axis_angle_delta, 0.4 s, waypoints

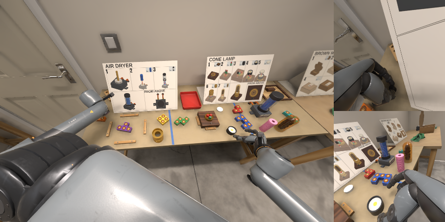R 534 -185 54, 42 57 -71, 74 -67 -10, 43, tips 17 6 123, 27 87 125, 6 44 75, -13 41 67. L 330 607 19, 6 -5 -100, -31 -95 3, 1, tips 15 -34 123, 25 -59 125, 6 -44 64, -13 -42 57. Base. Head 28 52. Camera 116 36 587, 54 29 -79, 48 -88 0

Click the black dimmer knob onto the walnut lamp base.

right gripper: 4.3; thumb: 0.0 0.0 0.0; index: 0.0 0.0 0.0; middle: 0.0 0.0 0.0; ring: 0.0 0.0 0.0
left position: -0.3 0.0 5.2; rotation: 0.01 -0.61 -0.79 1.8; gripper: 0.0; thumb: 0.4 -1.0 -0.3; index: -0.1 1.0 -0.3; middle: 0.0 -0.1 -0.1; ring: 0.0 -0.1 -0.1
base: 0.0 0.0 0.0
